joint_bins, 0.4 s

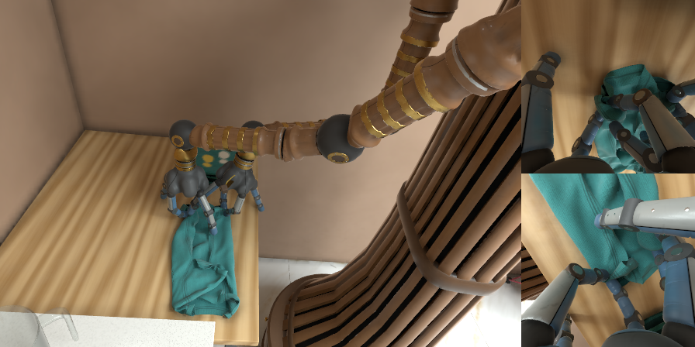R joints -24 -7 5 96 7 -74 78, 517 -68 28, 20 18 -96, 50 -86 -5, 1, tips 0 -12 174, 115 0 177, 0 9 173, -134 -1 168. L joints -56 32 55 57 -29 -80 69, 633 -32 29, -2 6 -100, -54 -84 -4, 3, tips 0 13 174, 116 0 177, 0 -9 172, -116 0 177. Torso joints 625. Camera 410 694 827, 1 -77 -63, -99 -11 12

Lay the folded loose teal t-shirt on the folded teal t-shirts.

129 127 129 138 129 120 127 0 128 128 128 128 128 128 128 128 128 128 128 128 123 128 128 138 129 119 128 0 128 128 128 128 128 128 128 128 128 128 128 128 128
